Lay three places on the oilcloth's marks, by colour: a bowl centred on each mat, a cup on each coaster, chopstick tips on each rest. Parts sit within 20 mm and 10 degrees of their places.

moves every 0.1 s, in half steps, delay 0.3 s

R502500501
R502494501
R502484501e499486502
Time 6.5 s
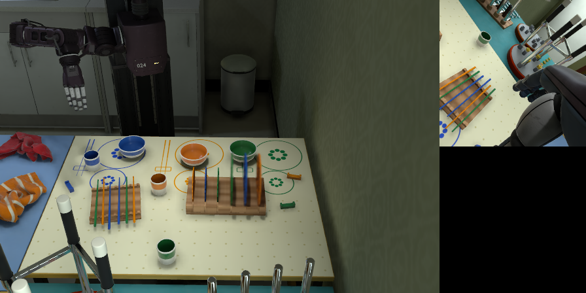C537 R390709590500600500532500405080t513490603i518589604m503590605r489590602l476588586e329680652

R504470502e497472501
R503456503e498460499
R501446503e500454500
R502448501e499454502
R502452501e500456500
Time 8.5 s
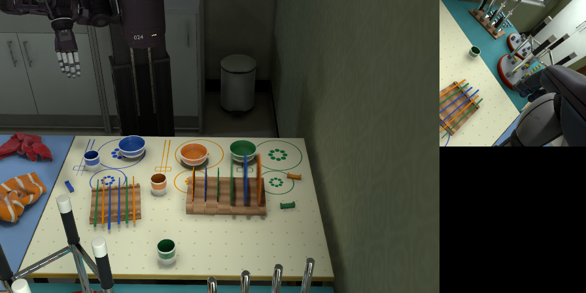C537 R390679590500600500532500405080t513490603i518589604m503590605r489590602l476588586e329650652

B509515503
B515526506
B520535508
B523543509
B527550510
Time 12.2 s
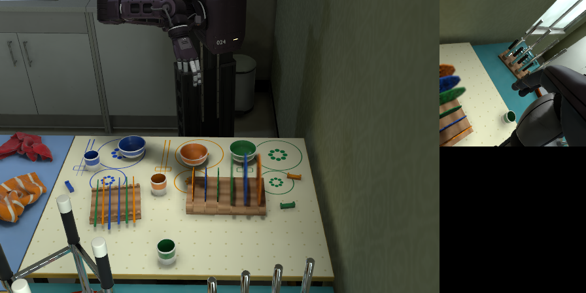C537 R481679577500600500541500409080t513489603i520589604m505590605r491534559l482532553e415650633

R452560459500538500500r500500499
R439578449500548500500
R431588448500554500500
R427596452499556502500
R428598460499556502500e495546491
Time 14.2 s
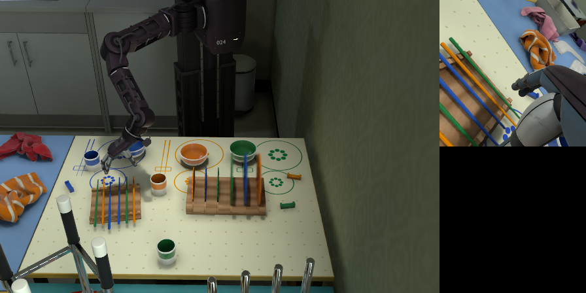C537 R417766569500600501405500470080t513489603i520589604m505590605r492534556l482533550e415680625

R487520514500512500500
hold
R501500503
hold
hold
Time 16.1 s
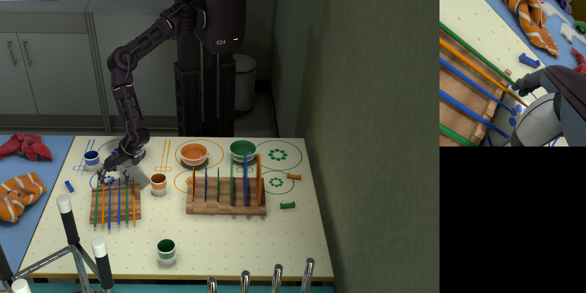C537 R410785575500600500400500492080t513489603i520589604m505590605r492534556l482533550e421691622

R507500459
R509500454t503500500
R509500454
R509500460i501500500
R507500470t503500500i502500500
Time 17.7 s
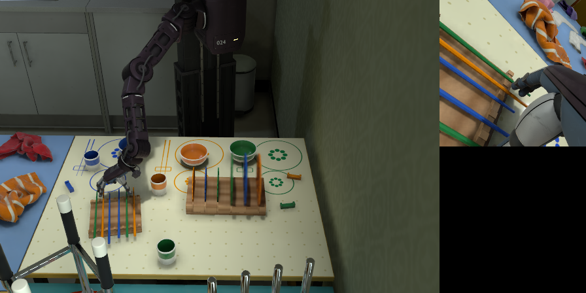C537 R413783559500600500400500491080t515490604i521589604m505590605r492534556l482533550e433697616

hold
hold
hold
hold
hold
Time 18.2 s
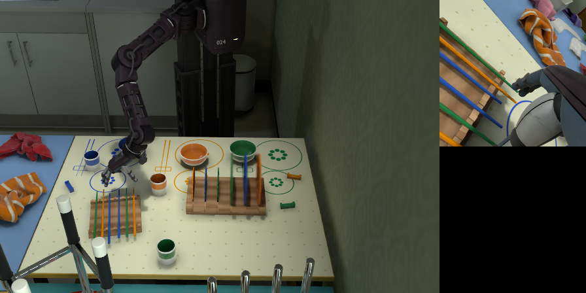C537 R418775563503600500401503484080t513489603i520589604m505590605r492534556l482533550e425688618

hold
R542486525502482496500t499514501i500485501m500488500
R586474549504464491500
R610472562505456489500t500511501i500487500m500488500
R617480562506454487500i500489500m500488500
R619486561508454486500t500503499i500488500m500488500e494488504
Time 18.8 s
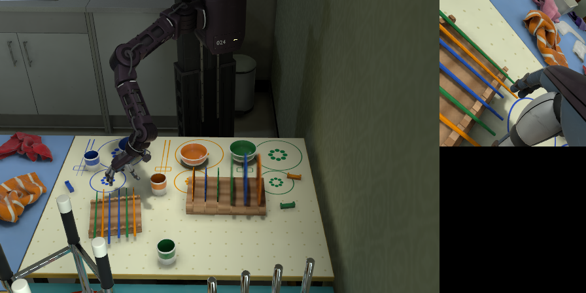C537 R424773565505600501403505476073t512495604i520580606m505583605r492534556l482533550e424687619

R621488562508452486500t500503498i500488500m500488500e504492495
R623490563509452489500t500507499m500488500e515496487
R620490564509452489500t500509500i500495500m500495500e524498480
R621490562511454490500t500511500i500496500m500494500
R619492561513454490500t500511500m500497500
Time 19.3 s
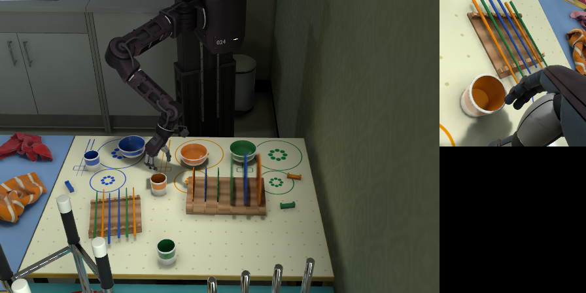C537 R454769582513599511422517439044t513506605i520561605m505564605r492534556l482533550e420683622

R614496559513456490500t500505499i500496499m500495499
R606500553512458492500t501517495i499490497m500490496r500500498l501501498
R595502548511464494500t500505499i500498500m500498499r500500499l501500500e559508469
R580504542509470495500t501513497i499496499m500495498r500500498l500500499e555504474
R559504530506478496500t500494502i500506501m500506502r500500501l500500501e543504482
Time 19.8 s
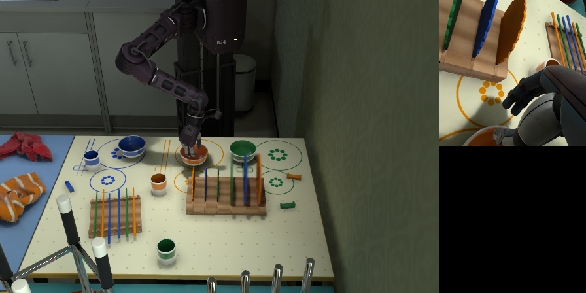C537 R485767598513596526455529416022t513520604i520555605m505555605r492534555l482533550e430684615

R537502521505486498500m500505502
R517500510503492499500t499492502i501505501
R507500505
hold
hold
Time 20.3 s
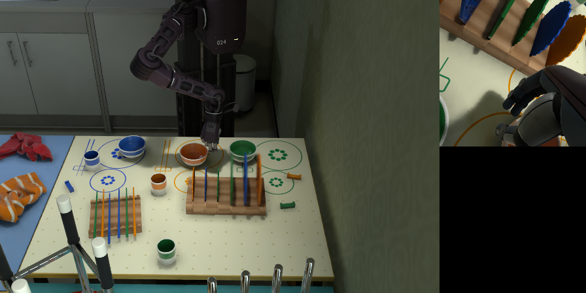C537 R501768606510593535475536410019t513524604i519556605m505556605r492534555l482533550e443686609

B500501500
B504509500
B510523500
B515536500
B517542500
B516538500
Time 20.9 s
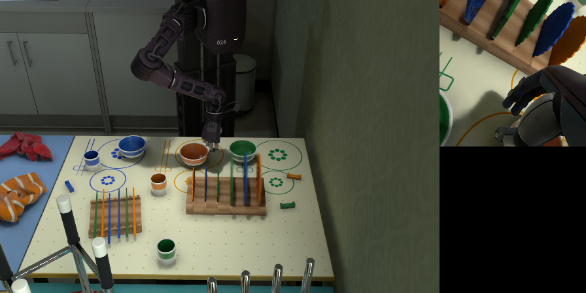C537 R502768606510593535475536410022t512522604i520556605m505556605r492534555l482533550e445686608

B512527500
hold
hold
hold
hold
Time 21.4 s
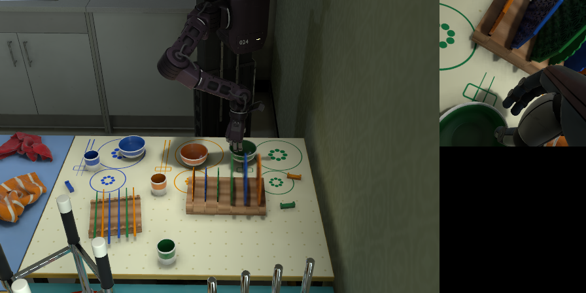C537 R524768607509593535475536410022t512522604i520556605m505557605r492534555l482533550e465686609

hold
hold
hold
hold
hold
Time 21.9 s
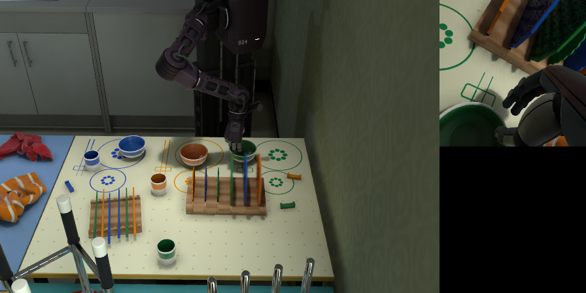C537 R522768607510593535475536410022t512522604i520556605m505557605r492534555l482533550e465686609

hold
R502502501
R504516500
R504534500
R505546498500502500500
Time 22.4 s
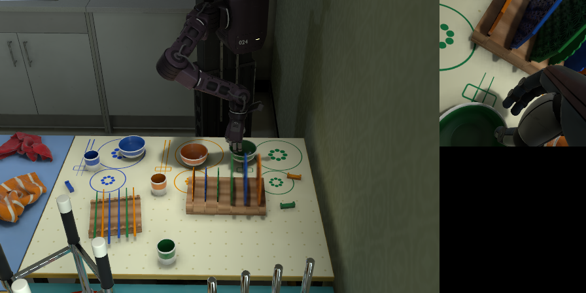C537 R522768607510593535475536410022t512522604i520556605m505557605r492534555l482533550e465686609

R504548500
R504542500498502499500
R502534501497502501500
R502524501
R501516503500502500500
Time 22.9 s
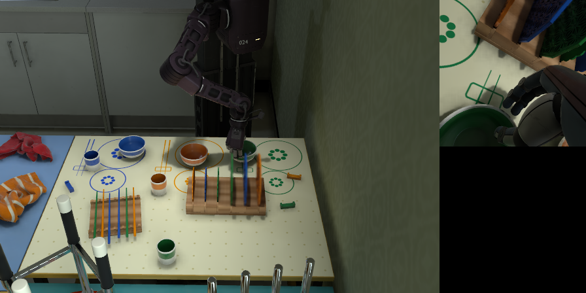C537 R523777606510593535474537411022t512522604i520556605m505557605r492534555l482533550e468691609

hold
hold
hold
Rt500505500i500496500m500495500
R502500501500498500500
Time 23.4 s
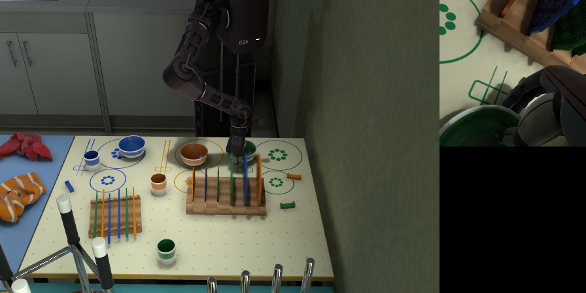C537 R523783606510593534473536411022t512522604i520556605m505557605r492534555l482533550e469695609

R502500501500496500500t500505500i500496500m500495500
Rt500504500i500496500m500495500
R501498503t500504500i500496500m500495500
Rt500504500i500496500m500495500
Rt500504500i500496500m500495500
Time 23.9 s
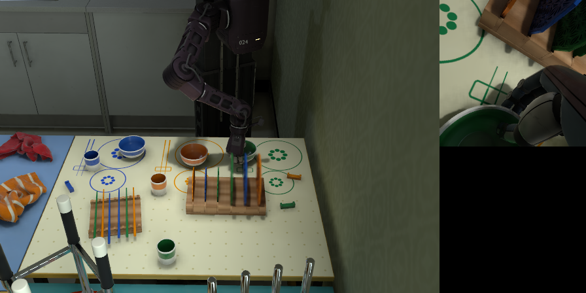C537 R523783606510593535474536410012t513527604i520552605m505551605r492534555l482533550e469695609

Rt500504500i500496500m500494499
Rt500504500i500495500m500500499
Rt500499500i500495500
Rt501509497i499497499m499494498
R502498501t503526487i497490494m499486493r500500498l500500498
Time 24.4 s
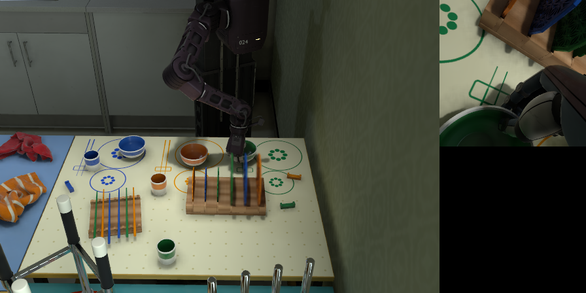C537 R523783606510593535475536410001t513532605i520546605m505545606r492534555l482533550e469695609

R502484501t504532482i496487492m499484491e499488497
R502468501r500500497l501500498e495476496
R501460503t505531482i496486493m500484490l501500498
R501460503r500500498
R499466502t505533480i496484492m499482489r500500498l500500498
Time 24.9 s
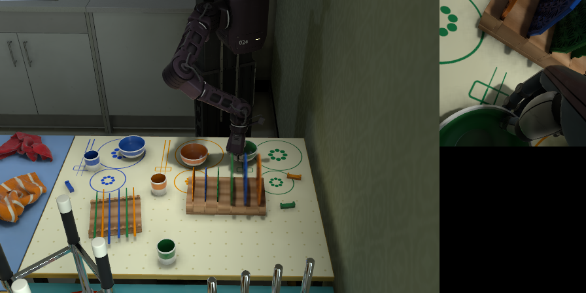C537 R524781606510593535475536410000t513534604i520544604m504543605r492534554l482533548e469694609

R499476502t505536476i495483491m498481487r500500498l500500498
R502488501500498500500t506539472i495481489m498479485r500500498
Rr500500498l500500498
Rr500501498
hold
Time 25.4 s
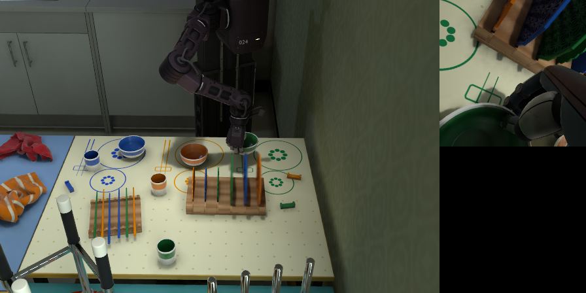C537 R523773606510593534475536410000t513534604i520544604m505543605r492534550l482533545e467689609

R501494503
R501470503
R501442503t505538473r499501499l500501499
R501422503e483448499
R501418503e493432497
